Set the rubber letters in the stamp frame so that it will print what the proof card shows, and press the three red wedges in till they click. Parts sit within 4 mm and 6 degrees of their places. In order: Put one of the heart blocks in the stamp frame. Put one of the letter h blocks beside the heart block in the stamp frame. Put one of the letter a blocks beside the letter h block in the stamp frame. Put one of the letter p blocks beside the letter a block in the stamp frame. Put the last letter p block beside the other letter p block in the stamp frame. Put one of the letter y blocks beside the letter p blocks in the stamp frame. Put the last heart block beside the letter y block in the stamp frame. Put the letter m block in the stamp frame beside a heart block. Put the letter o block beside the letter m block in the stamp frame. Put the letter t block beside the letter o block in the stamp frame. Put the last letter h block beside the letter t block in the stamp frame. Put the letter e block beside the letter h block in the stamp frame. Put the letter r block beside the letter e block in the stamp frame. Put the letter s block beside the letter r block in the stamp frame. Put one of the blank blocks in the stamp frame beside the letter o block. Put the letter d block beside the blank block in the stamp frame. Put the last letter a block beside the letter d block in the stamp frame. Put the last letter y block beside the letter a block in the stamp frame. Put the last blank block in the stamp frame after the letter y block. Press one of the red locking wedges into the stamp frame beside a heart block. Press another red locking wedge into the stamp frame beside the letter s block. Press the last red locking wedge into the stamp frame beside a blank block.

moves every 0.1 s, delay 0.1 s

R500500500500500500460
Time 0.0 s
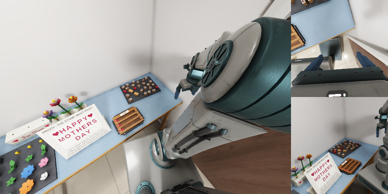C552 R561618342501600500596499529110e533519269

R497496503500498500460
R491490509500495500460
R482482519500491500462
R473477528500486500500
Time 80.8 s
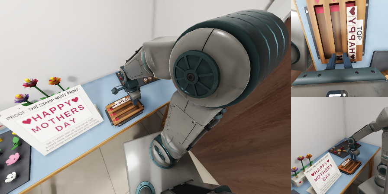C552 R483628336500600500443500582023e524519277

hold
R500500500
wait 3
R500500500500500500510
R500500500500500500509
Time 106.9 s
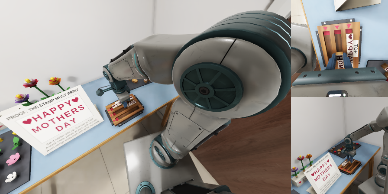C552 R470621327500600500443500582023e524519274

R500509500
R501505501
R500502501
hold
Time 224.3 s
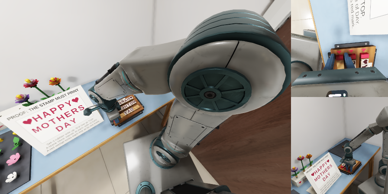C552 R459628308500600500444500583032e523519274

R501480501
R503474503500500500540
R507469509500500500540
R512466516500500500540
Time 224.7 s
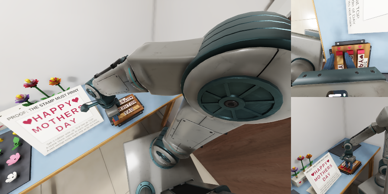C552 R460618310500600500444499583065e528519271

R518465525500500500540
R523466530500500500536e514501496
R526469535e511501499
R528472536
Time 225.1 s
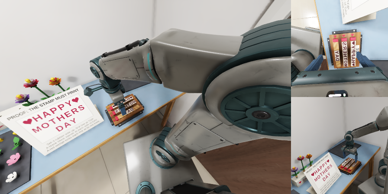C552 R469604321499600500443500582110e534519268

R527476535
R525480532
R519486527
R514490520
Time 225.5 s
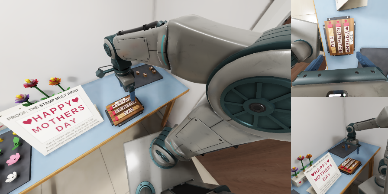C552 R479596334499600500444500583110e535519268

R509493512
R505496506
R502499503
R501500501
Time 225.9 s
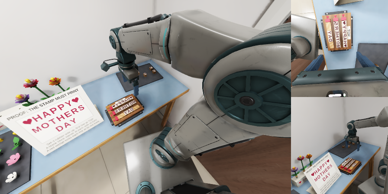C552 R482594338500600500444500583110e534519269

hold
hold
hold
hold
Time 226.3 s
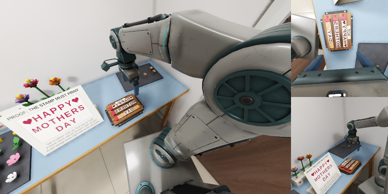C552 R482594338500600500444500583110e534519269

hold
hold
hold
hold
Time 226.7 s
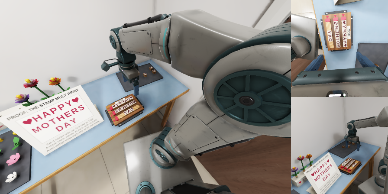C552 R482594338500600500444500583110e534519269

done
